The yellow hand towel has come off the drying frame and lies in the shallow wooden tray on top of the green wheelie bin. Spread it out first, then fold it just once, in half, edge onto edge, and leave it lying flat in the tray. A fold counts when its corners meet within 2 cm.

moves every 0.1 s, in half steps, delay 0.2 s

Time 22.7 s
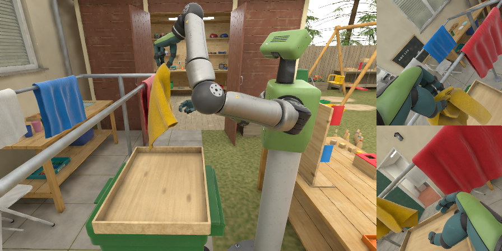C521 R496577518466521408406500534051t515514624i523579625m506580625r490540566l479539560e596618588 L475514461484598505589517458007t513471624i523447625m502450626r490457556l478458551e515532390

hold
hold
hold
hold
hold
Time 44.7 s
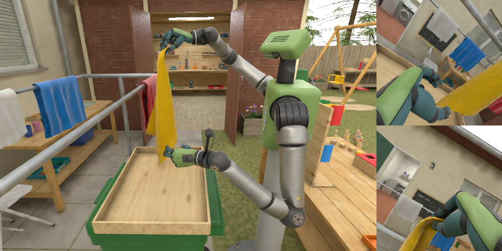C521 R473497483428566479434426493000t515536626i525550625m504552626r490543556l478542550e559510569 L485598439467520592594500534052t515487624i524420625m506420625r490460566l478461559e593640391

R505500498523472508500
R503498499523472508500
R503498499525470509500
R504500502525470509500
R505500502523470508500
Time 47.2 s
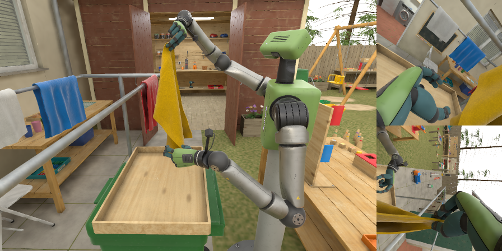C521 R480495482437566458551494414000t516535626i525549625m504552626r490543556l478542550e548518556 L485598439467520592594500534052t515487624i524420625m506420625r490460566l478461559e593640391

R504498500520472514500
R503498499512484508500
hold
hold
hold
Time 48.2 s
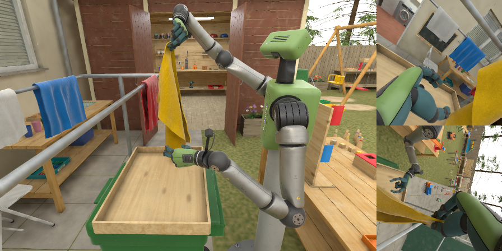C521 R481495482439566456567513427000t516535626i525549625m504552626r490543556l478542550e548512544 L485598439467520592594500534052t515487624i524420625m506420625r490460566l478461559e593640391

hold
hold
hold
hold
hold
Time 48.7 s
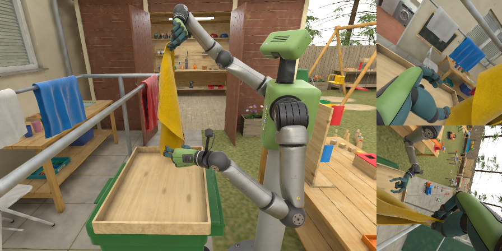C521 R481495482439566456567513427000t516535626i525549625m504552626r490543556l478542550e548512544 L485598439467520592594500534052t515487624i524420625m506420625r490460566l478461559e593640391

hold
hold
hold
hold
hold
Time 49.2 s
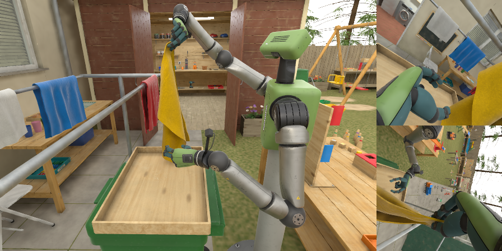C521 R481495482439566456567513427000t516535626i525549625m504552626r490543556l478542550e548512544 L485598439467520592594500534052t515487624i524420625m506420625r490460566l478461559e593640391

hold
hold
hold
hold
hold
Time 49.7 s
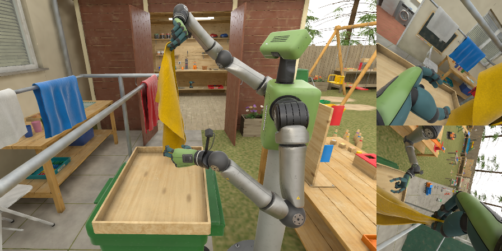C521 R481495482439566456567513427000t516535626i525549625m504552626r490543556l478542550e548512544 L485598439467520592594500534052t515487624i524420625m506420625r490460566l478461559e593640391

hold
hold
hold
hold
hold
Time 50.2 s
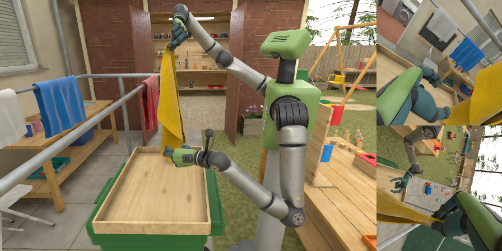C521 R481495482439566456567513427000t516535626i525549625m504552626r490543556l478542550e548512544 L485598439467520592594500534052t515487624i524420625m506420625r490460566l478461559e593640391

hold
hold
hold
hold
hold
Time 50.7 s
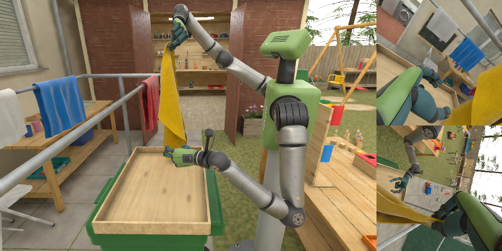C521 R481495482439566456567513427000t516535626i525549625m504552626r490543556l478542550e548512544 L485598439467520592594500534052t515487624i524420625m506420625r490460566l478461559e593640391

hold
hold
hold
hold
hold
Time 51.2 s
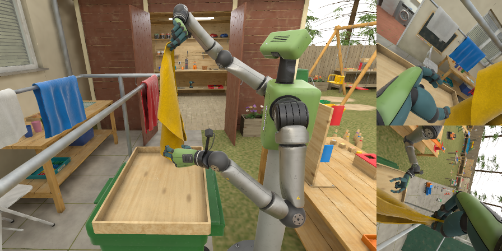C521 R481495482439566456567513427000t516535626i525549625m504552626r490543556l478542550e548512544 L485598439467520592594500534052t515487624i524420625m506420625r490460566l478461559e593640391

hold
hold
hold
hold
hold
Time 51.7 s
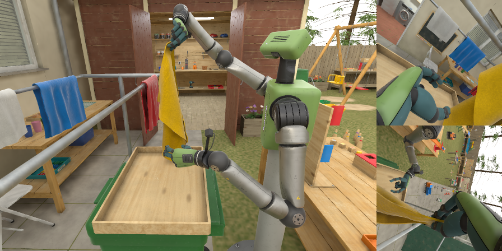C521 R481495482439566456567513427000t516535626i525549625m504552626r490543556l478542550e548512544 L485598439467520592594500534052t515487624i524420625m506420625r490460566l478461559e593640391

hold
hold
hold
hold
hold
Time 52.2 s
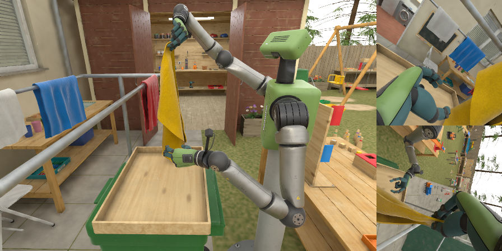C521 R481495482439566456567513427000t516535626i525549625m504552626r490543556l478542550e548512544 L485598439467520592594500534052t515487624i524420625m506420625r490460566l478461559e593640391

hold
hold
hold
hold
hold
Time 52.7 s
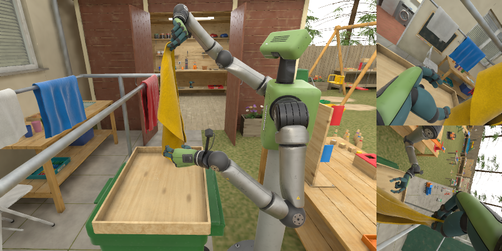C521 R481495482439566456567513427000t516535626i525549625m504552626r490543556l478542550e548512544 L485598439467520592594500534052t515487624i524420625m506420625r490460566l478461559e593640391

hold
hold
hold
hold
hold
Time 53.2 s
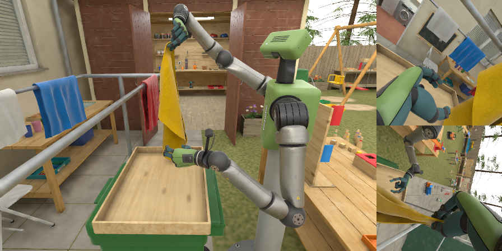C521 R481495482439566456567513427000t516535626i525549625m504552626r490543556l478542550e548512544 L485598439467520592594500534052t515487624i524420625m506420625r490460566l478461559e593640391

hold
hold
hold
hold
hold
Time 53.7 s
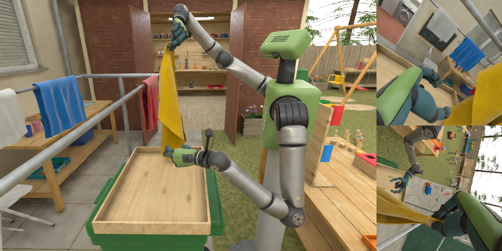C521 R481495482439566456567513427000t516535626i525549625m504552626r490543556l478542550e548512544 L485598439467520592594500534052t515487624i524420625m506420625r490460566l478461559e593640391

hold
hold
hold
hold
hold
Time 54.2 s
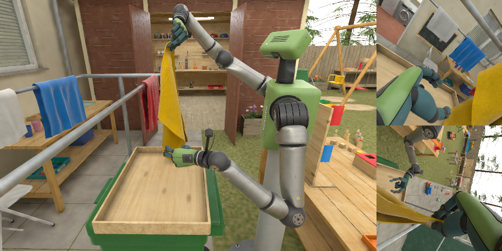C521 R481495482439566456567513427000t516535626i525549625m504552626r490543556l478542550e548512544 L485598439467520592594500534052t515487624i524420625m506420625r490460566l478461559e593640391

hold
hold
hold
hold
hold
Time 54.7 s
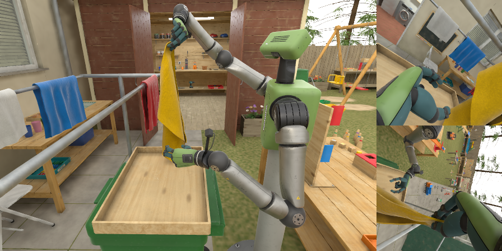C521 R481495482439566456567513427000t516535626i525549625m504552626r490543556l478542550e548512544 L485598439467520592594500534052t515487624i524420625m506420625r490460566l478461559e593640391

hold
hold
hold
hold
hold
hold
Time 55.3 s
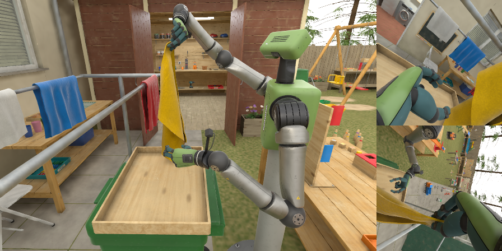C521 R481495482439566456567513427000t516535626i525549625m504552626r490543556l478542550e548512544 L485598439467520592594500534052t515487624i524420625m506420625r490460566l478461559e593640391

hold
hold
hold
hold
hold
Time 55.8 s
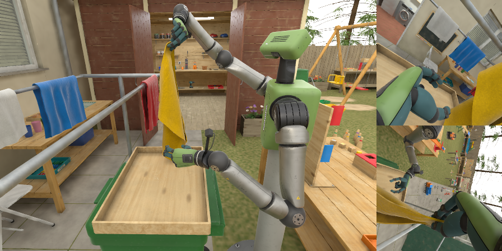C521 R481495482439566456567513427000t516535626i525549625m504552626r490543556l478542550e548512544 L485598439467520592594500534052t515487624i524420625m506420625r490460566l478461559e593640391

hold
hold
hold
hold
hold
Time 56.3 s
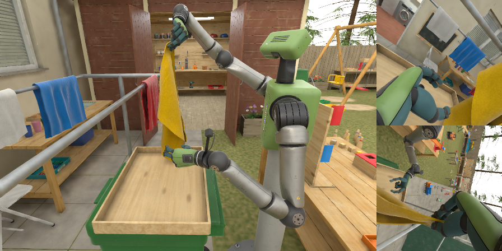C521 R481495482439566456567513427000t516535626i525549625m504552626r490543556l478542550e548512544 L485598439467520592594500534052t515487624i524420625m506420625r490460566l478461559e593640391

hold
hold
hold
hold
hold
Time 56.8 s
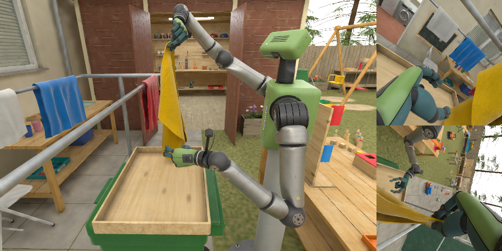C521 R481495482439566456567513427000t516535626i525549625m504552626r490543556l478542550e548512544 L485598439467520592594500534052t515487624i524420625m506420625r490460566l478461559e593640391

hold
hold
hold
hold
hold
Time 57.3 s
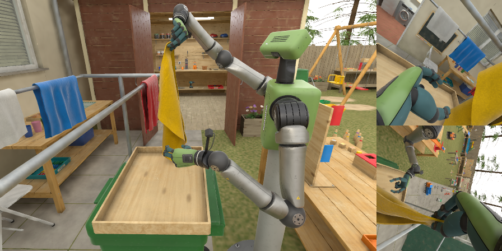C521 R481495482439566456567513427000t516535626i525549625m504552626r490543556l478542550e548512544 L485598439467520592594500534052t515487624i524420625m506420625r490460566l478461559e593640391

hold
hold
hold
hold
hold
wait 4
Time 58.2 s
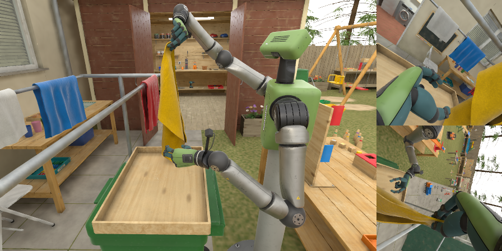C521 R481495482439566456567513427000t516535626i525549625m504552626r490543556l478542550e548512544 L485598439467520592594500534052t515487624i524420625m506420625r490460566l478461559e593640391

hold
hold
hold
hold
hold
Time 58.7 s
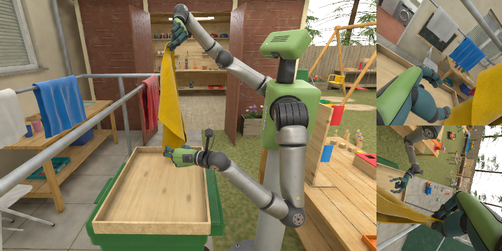C521 R481495482439566456567513427000t516535626i525549625m504552626r490543556l478542550e548512544 L485598439467520592594500534052t515487624i524420625m506420625r490460566l478461559e593640391

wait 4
Le500494485
Le503478449
Le503464420
L500500500500502500500e501454410
L502502501e499448416
Le496446421
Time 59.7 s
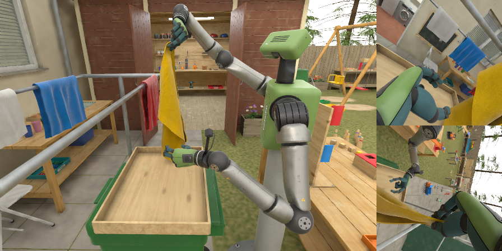C521 R481495482439566456567513427000t516535626i525549625m504552626r490543556l478542550e548512544 L485598439467521592594500534052t515487624i524420625m506420625r490460566l478461559e593636381

Le493444429
Le489444436
L502500501e488446444
Le487448450
Le487448457
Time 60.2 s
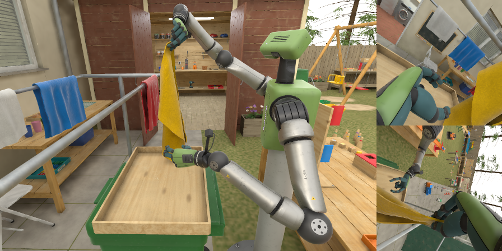C521 R481495482439566456567513427000t516535626i525549625m504552626r490543556l478542550e548512544 L485598439467521592594500534052t515487624i524420625m506420625r490460566l478461559e592621361

L500502500e484450462
L502502501501502498500e484452467
Le485456471
Le486458474
L500500500e484458477
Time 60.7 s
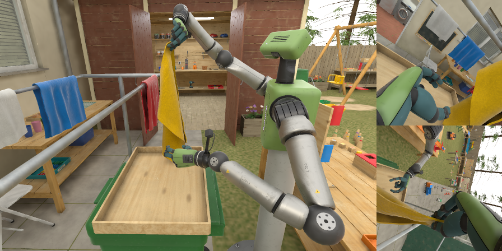C521 R481495482439566456567513427000t516535626i525549625m504552626r490543556l478542550e548512544 L485598439467521592594500533052t515487624i524420625m506420625r490460566l478461559e588607349

Le485460480
L504502506t500495500i500505500m500505500e491480491
L511504518502496501500e501522512
L521508536505490502500t500495500i500505500m500505500e518570539
R502500501 L535512558508486506500t500496500i500504500m500504500e532612574
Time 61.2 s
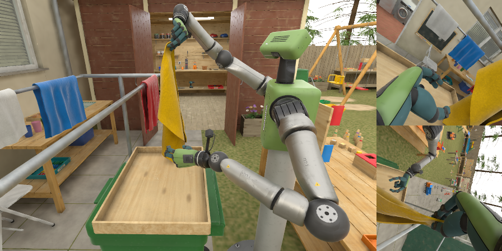C521 R481495482439566456567513427000t516535626i525549625m504552626r490543556l478542550e548512544 L486598440467520592594500534047t515485624i524422625m506422626r490460566l478461559e584597344

L546514573510484507500t499500500i500501500m500501500
L551514582512482508500t500494499i500504499m500504499r500500499l501500499
L551516587514482508500t500498500i500501500m500501500r501500500l501500500e579616656
R500500500 L549516586514480508500t501494499i500503500m500504499r500500499e591588667
L542514578513482506500t500501500i500500501m500499500r500500501l500500501e588558654
